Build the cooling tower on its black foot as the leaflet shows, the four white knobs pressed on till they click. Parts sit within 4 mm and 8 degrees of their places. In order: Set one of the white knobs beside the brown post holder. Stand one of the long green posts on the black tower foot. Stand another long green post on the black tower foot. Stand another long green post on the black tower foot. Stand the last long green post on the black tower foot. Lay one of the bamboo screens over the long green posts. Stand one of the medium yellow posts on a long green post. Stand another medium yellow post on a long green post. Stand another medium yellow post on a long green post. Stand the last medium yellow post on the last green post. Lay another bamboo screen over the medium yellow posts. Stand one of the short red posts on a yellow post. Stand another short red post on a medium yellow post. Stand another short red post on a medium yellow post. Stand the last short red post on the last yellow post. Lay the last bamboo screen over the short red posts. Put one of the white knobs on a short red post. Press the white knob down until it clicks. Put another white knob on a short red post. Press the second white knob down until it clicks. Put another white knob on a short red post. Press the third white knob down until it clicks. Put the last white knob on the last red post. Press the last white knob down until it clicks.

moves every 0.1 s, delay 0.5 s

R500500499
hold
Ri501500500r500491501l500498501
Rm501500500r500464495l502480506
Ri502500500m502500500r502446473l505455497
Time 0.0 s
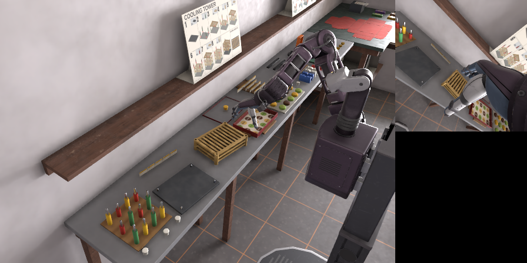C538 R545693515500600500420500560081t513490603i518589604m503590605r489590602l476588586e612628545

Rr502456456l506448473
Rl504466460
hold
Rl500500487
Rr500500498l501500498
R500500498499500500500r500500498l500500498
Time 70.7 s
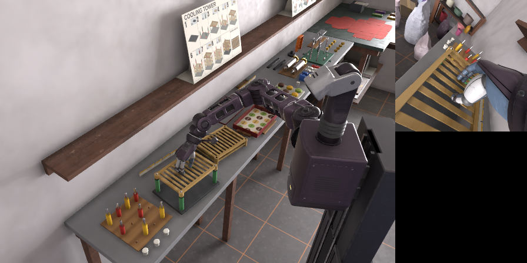C538 R490744503499600499430499429035t511516604i519563605m505565605r492536548l482535543e563678544

R500501500r500501499
Rt503520495i500492498m500489497r500500501l500500501
Rt502506499i500499500m500497499r500500503l501499503
Rt502496500i501504500m500502500r500497506l500499504
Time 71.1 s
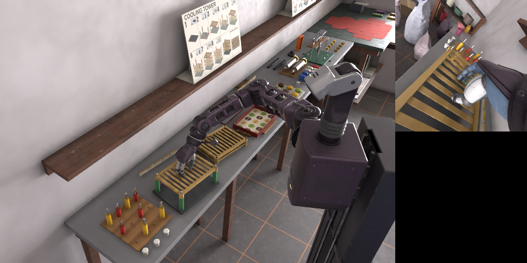C538 R490746503499600499430498429035t511516604i519563605m505565605r492536548l482535543e562678543

Rt501494500i500505500r500498506
Rt502493500i500505500m500503500
Rm500502500r500500503l501499503
Rt501494501i500501500m500501500
R501498499t501495501
R501488499t501495501
R501476499
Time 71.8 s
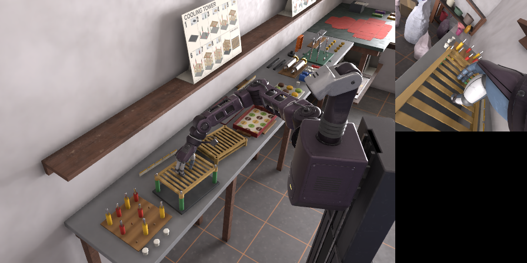C538 R490746503499600499430498429038t512515604i520565605m505566605r492534553l482534547e562678543

R501469499t500501500
R501473499t499503500
R501484499
hold
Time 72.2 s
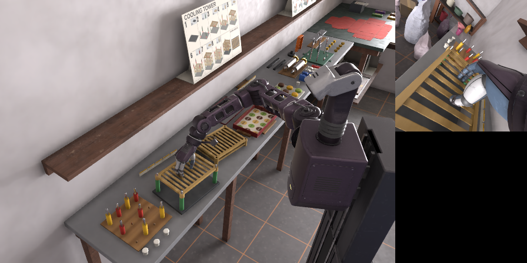C538 R490746503499600499430499429044t513511604i520568605m505568605r492534556l482533550e562678543

hold
hold
hold
hold
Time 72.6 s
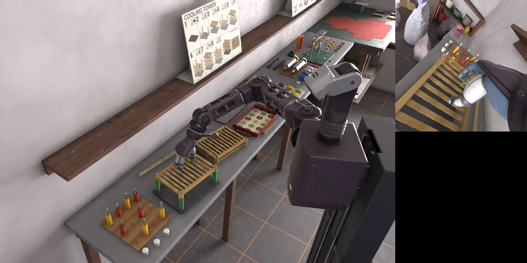C538 R490737503499600499430499429047t513509605i520568605m505568605r492534556l482533550e564674545

B501503502
B506514510
B512529521
B518542530
B521550535
B522553537
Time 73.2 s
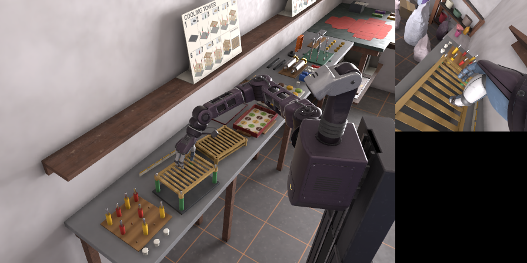C538 R490735503499600499430499429045t512511605i520568605m505568605r492534556l482533550e564674545

B520549535
B516539528
B510525518
B504510508
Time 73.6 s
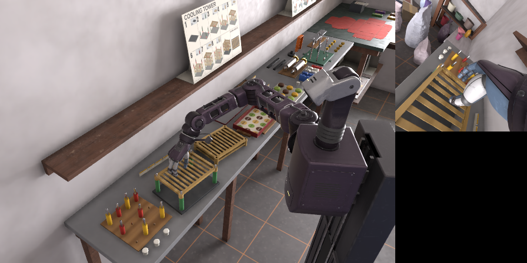C538 R481735488499600499434498425045t512511605i520568605m505568605r492534556l482533550e553674533

hold
hold
hold
hold
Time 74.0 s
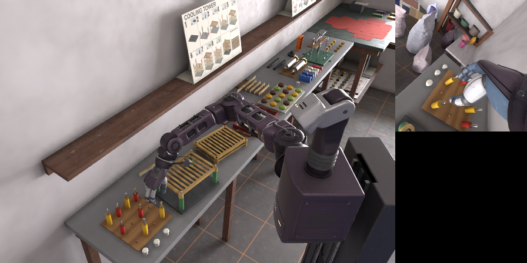C538 R464735455500600499441499419045t512511605i520568605m505568605r492534556l482533550e532674509

hold
hold
hold
R501498500i500499500m500499500
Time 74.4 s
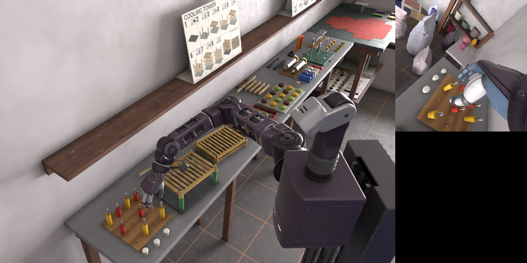C538 R463735453499600499442498418045t512511605i520568605m505568605r492534556l482533550e530674506

R502493503500503500500t500504499i500495500m500495500
R503490509500506500500
R507502520501509500500t500504500i500495500m500495500
R510518527501510499500t500504500i500496500m500495500
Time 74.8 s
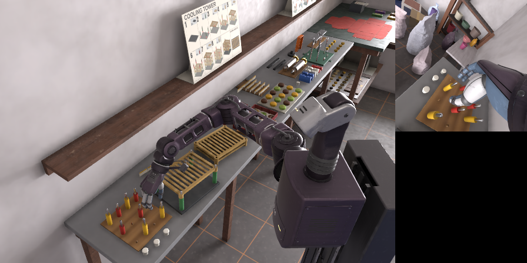C538 R463735452499600499442499418045t512511605i520568605m505568605r492534556l482533550e530674506

R510529525501510499500t500504500i500496500
R506528517500509500500t501500500i500501500m500499500
R502522508501506500500t500505500i500498500m500498500r500500499
R501515503501503500500t500502500i500499500m500499500r499500500
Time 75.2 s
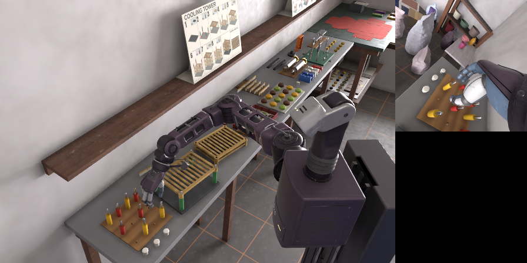C538 R463733454499600499440499420038t513513604i520564605m505565605r492534556l482533550e531673507

R500509500t500504500m500498500r500500499
R500506499t499500500m500501500r500500501
Rt500499500m500501500r501500500
Rt500499500r500500501
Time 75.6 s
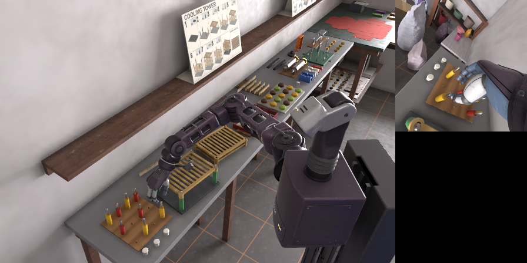C538 R467741463500600499430499429030t513517604i520560605m505560605r492534556l482533550e536674509

Rr499500500
R501499499r499500500
hold
R501505499
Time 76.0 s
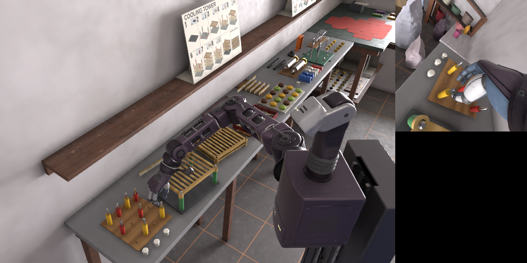C538 R467746464500600500428500431027t513520604i520560605m505559605r492534555l482533550e536676509

R501515500
R501523500
R501526500
R501525499
R501522499
R501516498
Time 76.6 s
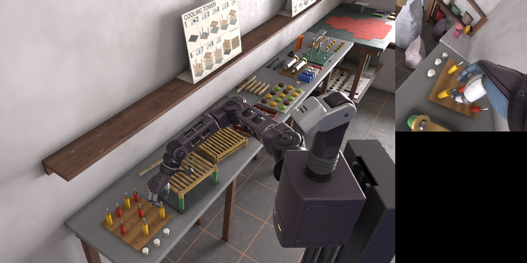C538 R467747464500600500428500430028t513519604i520560605m505560605r491534556l482533550e536676509

hold
hold
hold
Rt500505500i500496500m500495500
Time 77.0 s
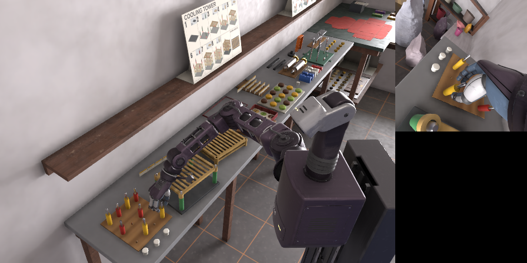C538 R467757464500600500428500430028t513519604i520560605m505560605r491534556l482533550e534680507

hold
Ri500496500m500495500
Rt500504500i500496500m500495500
Rt500504500i500496500m500495500
Ri500496500m500495500
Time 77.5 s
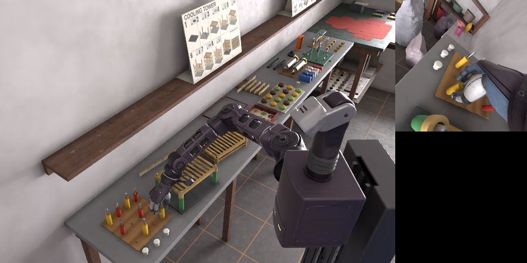C538 R467760464500600500428500431028t513519604i520559605m505560605r491534556l482533550e533682506

Rt500499500i500496500m500499500
Ri500496500
Ri500495500
Ri500495500m500501500
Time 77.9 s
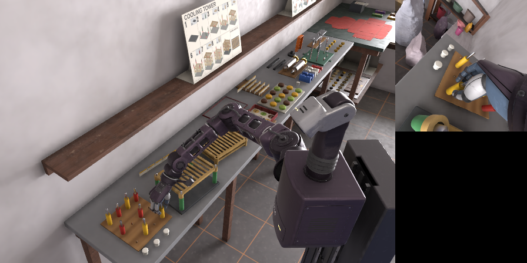C538 R467760464500600500428500431016t513525604i520554605m505553605r491534556l482533550e533682506

Rt500506499i500499499m500498499
Rt501510498i499499499m500496499r500500498l500500498
R501496499t501508498m500497499
R501490499i499497499m500497499r500500497
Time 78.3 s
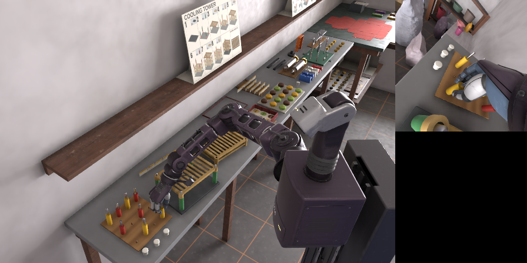C538 R467760464500600500428500431015t513524605i520550605m505552606r491534556l482533550e533682506

R500481499t501507498i500495498m500496498l501500498e503489504
R501474500500501500500t500508498m500495498r500500498
R502464503500502500500r500500498l501501498
R505454510500504500500i499496499r500500498l500500498
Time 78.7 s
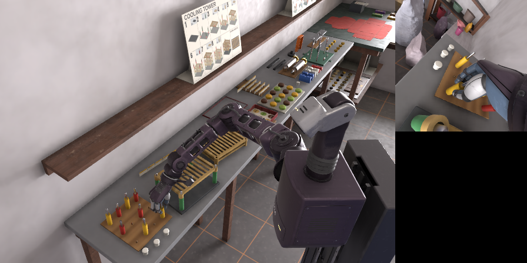C538 R467760464500600500428500431012t513525604i520550605m505551605r491534555l482533549e533682506

R509450520500508500500t501509498r500500498l500500498
R513453530500512500500r500500498l500500498
R517462539500515500500t501511497i499495498r500501498
R519470546500517500500t501512497i499494498m499494498r500501498l500501499
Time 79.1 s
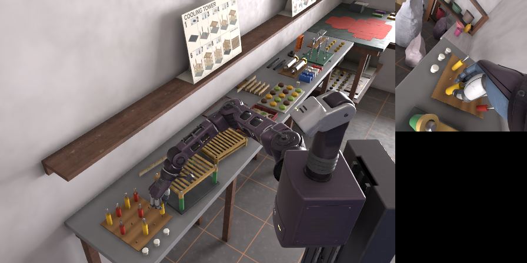C538 R467753464500600500428500431012t513525604i520549605m506550605r491533552l482533547e534679508

R521478551500518499500l500501499
R522483552500519499500t501508498i499496499m500496499r500501499
R522486552500520500500m500496498r500501499l500501499
R522488553500520500500
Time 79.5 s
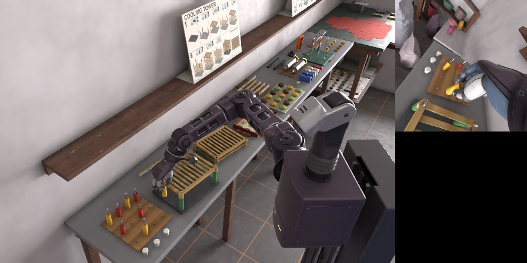C538 R470735473500600500420500440012t513526604i520549605m506550605r492533550l482533544e544672512

R521490554500520500500r500501499
R521493554500520500500e528496499
R521497554500520500500e525498499
R522500553500519500500
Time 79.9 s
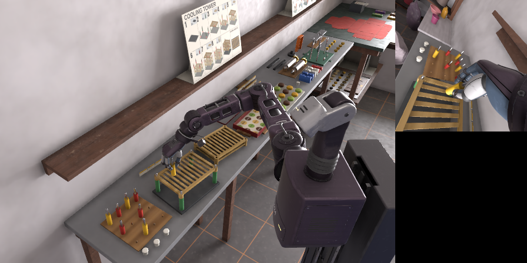C538 R478727492500600500408500460011t513526605i520549605m505550605r492535548l482534543e559666516

R519504548501517500500
R516510539501514499500
R510514525501510499500
R505514513500506500500
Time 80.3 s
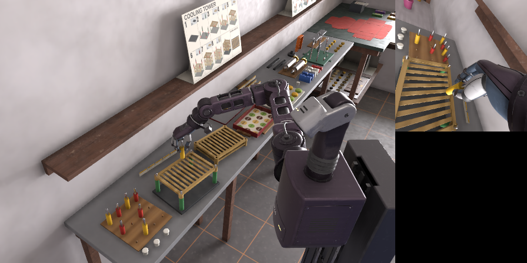C538 R486724513500600500401500486011t513526605i520549605m505550605r492536547l482535543e572663516

R502512504500503500500
R500508500
hold
R499501498501500500500
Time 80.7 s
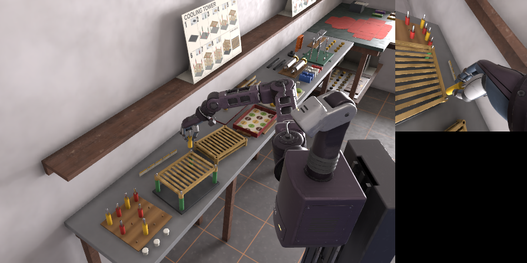C538 R493726530500600500400500507011t513526605i520549605m505550605r492536547l482535543e578662515

hold
hold
hold
hold
